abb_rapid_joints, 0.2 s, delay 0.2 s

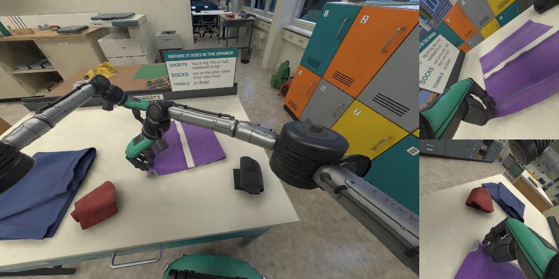R joints 87 -11 -86 62 101 -62 -47, 413 255 821, -1 0 -100, -38 93 0, 0, tips 13 40 124, 23 52 125, 3 52 126, -13 47 122, -27 49 110. L joints 77 49 -61 56 103 -70 -62, 636 342 821, 1 1 -100, -51 86 1, 0, tips 16 -35 125, 22 -50 125, 7 -50 125, -13 -47 122, -28 -49 110. Torso joints 187. Base. Head 6 36. Camera 172 9 1232, 68 8 -73, 10 -100 -2
T_ROB_R: MoveAbsJ [86.7,-10.6,-86.1,61.6,100.7,-62.0,-47.0], vmax, fine, tool0;
T_ROB_R: g_MoveTo 0.0;
T_ROB_R: Set_thumb [13.5,40.2,124.0];
T_ROB_R: Set_index [23.0,51.7,124.9];
T_ROB_R: Set_middle [3.4,52.3,125.6];
T_ROB_R: Set_ring [-12.8,47.2,121.8];
T_ROB_R: Set_little [-27.3,48.8,109.6];
T_ROB_L: MoveAbsJ [77.5,49.4,-61.2,56.2,103.1,-69.7,-62.3], vmax, fine, tool0;
T_ROB_L: g_MoveTo 0.0;
T_ROB_L: Set_thumb [15.7,-34.9,124.7];
T_ROB_L: Set_index [21.7,-49.5,125.4];
T_ROB_L: Set_middle [7.5,-49.6,125.3];
T_ROB_L: Set_ring [-12.5,-47.3,121.6];
T_ROB_L: Set_little [-27.6,-49.2,109.7];
Set_torso [186.9];
Set_base [0.0,0.0,0.0];
Set_head [5.7,35.5];

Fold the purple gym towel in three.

T_ROB_R: MoveAbsJ [90.2,-6.2,-84.7,65.8,103.6,-64.4,-46.3], vmax, fine, tool0;
T_ROB_R: Set_thumb [20.4,75.9,104.5];
T_ROB_R: Set_index [19.0,33.6,115.9];
T_ROB_R: Set_middle [4.8,40.8,119.5];
T_ROB_R: Set_ring [-12.8,47.6,121.7];
T_ROB_R: Set_little [-27.2,48.7,109.6];
T_ROB_L: MoveAbsJ [80.2,49.1,-61.4,60.8,100.4,-69.8,-56.3], vmax, fine, tool0;
T_ROB_L: Set_thumb [20.3,-73.8,104.4];
T_ROB_L: Set_index [18.8,-28.7,115.5];
T_ROB_L: Set_middle [5.4,-38.6,119.1];
T_ROB_L: Set_ring [-12.5,-47.2,121.6];
T_ROB_L: Set_little [-27.6,-49.1,109.7];
Set_base [0.0,0.1,0.0];
Set_head [5.5,35.6];
